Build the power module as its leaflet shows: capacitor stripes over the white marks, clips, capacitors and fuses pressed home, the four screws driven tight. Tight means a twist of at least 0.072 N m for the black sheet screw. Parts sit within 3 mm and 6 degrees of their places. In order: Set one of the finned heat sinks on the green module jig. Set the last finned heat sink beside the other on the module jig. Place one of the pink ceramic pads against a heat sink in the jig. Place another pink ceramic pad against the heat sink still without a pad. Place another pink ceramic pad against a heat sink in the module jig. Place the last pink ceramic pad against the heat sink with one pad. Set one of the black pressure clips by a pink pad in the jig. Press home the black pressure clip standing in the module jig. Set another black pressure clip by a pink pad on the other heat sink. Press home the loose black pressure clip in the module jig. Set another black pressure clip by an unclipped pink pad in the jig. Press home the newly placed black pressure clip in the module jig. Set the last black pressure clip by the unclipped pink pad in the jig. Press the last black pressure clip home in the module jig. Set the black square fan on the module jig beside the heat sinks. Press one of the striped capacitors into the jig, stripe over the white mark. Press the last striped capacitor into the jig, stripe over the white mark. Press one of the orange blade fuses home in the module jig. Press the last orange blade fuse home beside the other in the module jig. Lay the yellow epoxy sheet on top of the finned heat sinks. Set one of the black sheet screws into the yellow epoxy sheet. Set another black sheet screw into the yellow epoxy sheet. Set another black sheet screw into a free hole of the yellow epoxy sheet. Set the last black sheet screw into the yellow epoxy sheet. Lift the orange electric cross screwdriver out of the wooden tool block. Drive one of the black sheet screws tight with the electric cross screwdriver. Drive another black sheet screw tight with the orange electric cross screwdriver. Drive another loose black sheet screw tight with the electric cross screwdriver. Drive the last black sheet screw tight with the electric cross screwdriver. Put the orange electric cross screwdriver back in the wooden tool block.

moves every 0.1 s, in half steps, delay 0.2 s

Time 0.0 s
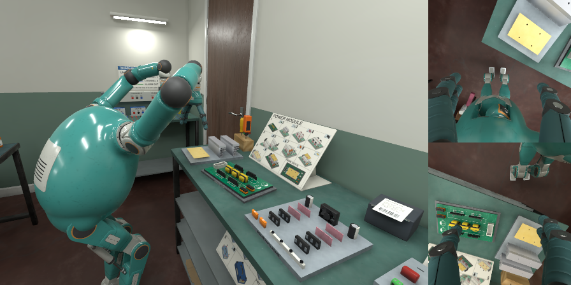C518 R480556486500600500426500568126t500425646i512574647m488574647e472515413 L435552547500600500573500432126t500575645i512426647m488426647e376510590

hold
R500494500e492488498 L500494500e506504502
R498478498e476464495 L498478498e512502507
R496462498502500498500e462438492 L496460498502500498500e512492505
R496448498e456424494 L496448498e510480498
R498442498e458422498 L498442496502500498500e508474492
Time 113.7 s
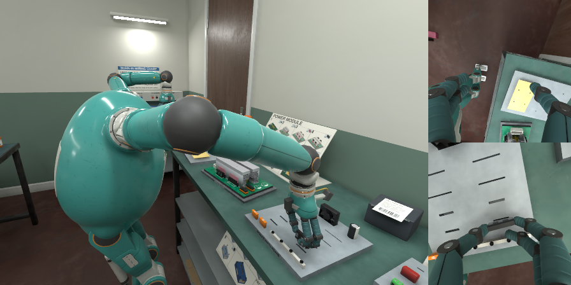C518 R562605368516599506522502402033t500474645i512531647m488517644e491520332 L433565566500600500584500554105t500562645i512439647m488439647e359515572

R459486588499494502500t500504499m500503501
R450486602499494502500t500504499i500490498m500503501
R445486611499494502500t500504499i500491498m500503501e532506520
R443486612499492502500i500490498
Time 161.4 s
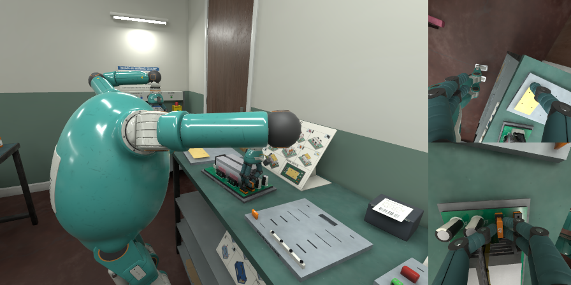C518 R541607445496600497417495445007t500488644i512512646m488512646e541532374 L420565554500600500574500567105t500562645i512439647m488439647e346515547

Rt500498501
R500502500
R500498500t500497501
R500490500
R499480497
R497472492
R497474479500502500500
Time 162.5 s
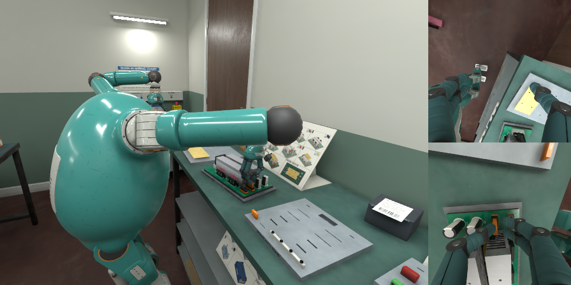C518 R541601440496600497416495446012t500485645i512514647m488514646e539528368 L420565554500600500574500567105t500562645i512439647m488439647e346515547

R493506396502514496500
R492506394502512496500
R491506404502512496500
R493506423501510498500
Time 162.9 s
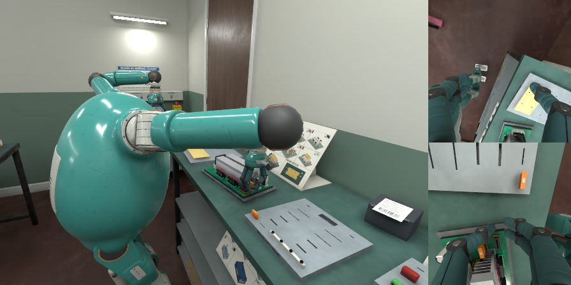C518 R540602421498600499412498453014t500484646i512515647m488515646e530525350 L420565554500600500574500567105t500562645i512439647m488439647e346515547

R497504443501508498500
R498502463
R499500484
hold
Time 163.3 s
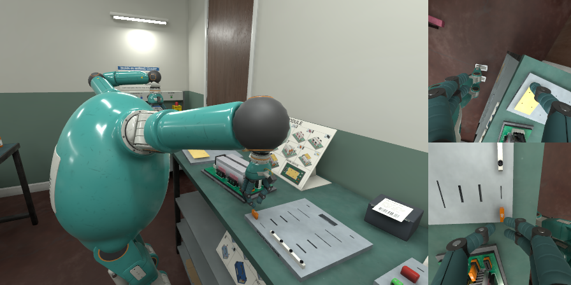C518 R538603403500600500408501460014t500484646i512515647m488515646e518520335 L420565554500600500574500567105t500562645i512439647m488439647e346515547

hold
hold
R500516500t500498500i500502500m500502500
R500530500
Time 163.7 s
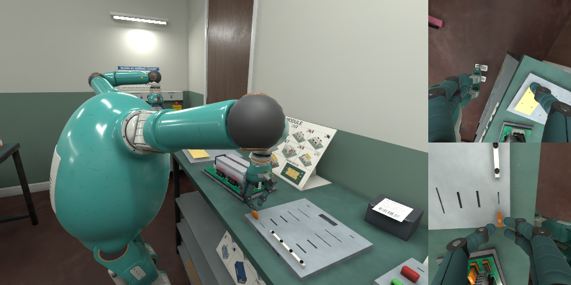C518 R538603401500600500408500460014t500484646i512515647m488515646e516519334 L420565554500600500574500567105t500562645i512439647m488439647e346515547

R500532500
R502528501
R502522501
R500518500500502500500
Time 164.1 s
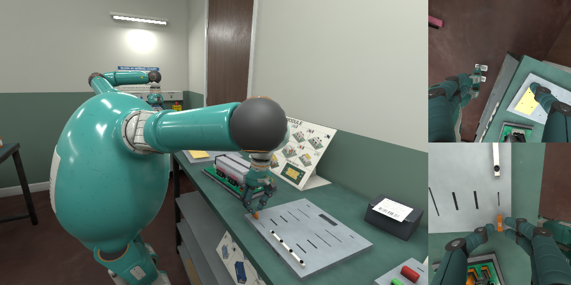C518 R538608401500600500408500460017t500482646i512516647m488516646e518521335 L420565554500600500574500567105t500562645i512439647m488439647e346515547

hold
hold
R500500500
hold
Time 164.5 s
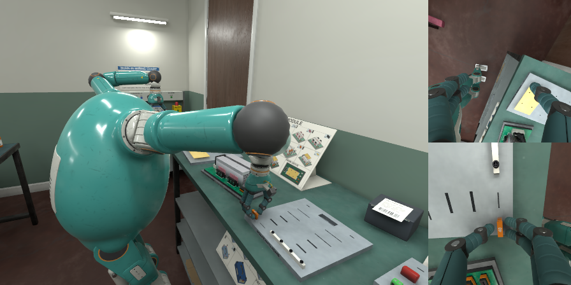C518 R538612401500600500408500461018t500482646i512517647m488517646e519522336 L420565554500600500574500567105t500562645i512439647m488439647e346515547

Rt500505500i500496500m500496500
Rt500506500i500495500
Rt500506500i500495500m500495500
Rt500506500i500495500m500495500
Rt500506500i500495500m500495500
Rt500501500i500495500m500495500
